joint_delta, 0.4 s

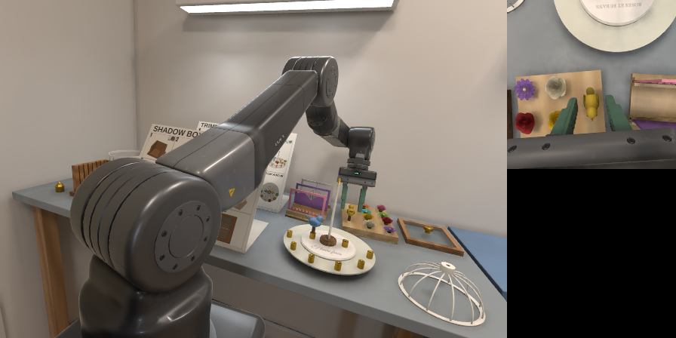R joints 18 71 34 -5 93 -16, 664 -283 869, -31 1 -95, 2 100 0, 40. Torso joints 449. Base. Camera -157 -173 1162, 93 26 -25, 29 -95 9

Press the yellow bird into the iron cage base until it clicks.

R501507510500482501500 B500500500
